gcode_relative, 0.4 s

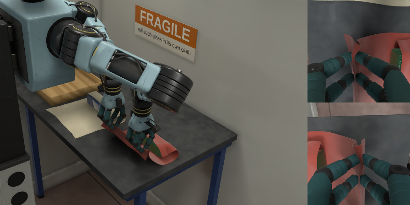R 281 -246 90, 0 0 -100, -100 -1 0, 0, tips 18 -5 131, 19 10 131, -19 8 132, -19 -7 132. L 280 -76 92, 0 0 -100, 100 0 0, 0, tips 19 1 131, 19 -14 131, -19 -14 130, -19 2 130. Base. Camera -395 -1102 896, 56 66 -50, 78 -62 5

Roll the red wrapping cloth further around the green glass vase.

T1 G91 G1 X74.1 Y-0.2 Z25.1
T2 G91 G1 X73.9 Y-0.5 Z24.8
